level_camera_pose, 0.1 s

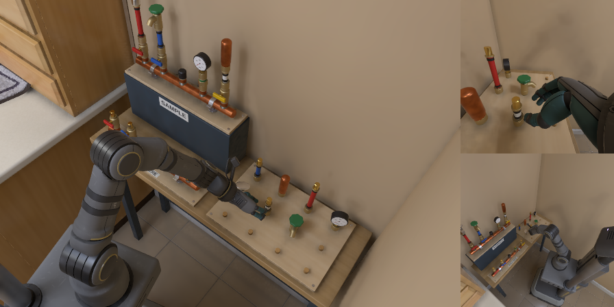R 127 1025 611, 54 76 35, 54 0 -84, 28, tips 13 19 104, 18 60 106, 3 59 105. Base. Camera 1105, 3 78 62, 100 -4 0
R532756403554576535554500416028t500500500i500500500m500500500 B500500500

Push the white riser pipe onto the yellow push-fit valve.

R532757403554576535554500416028
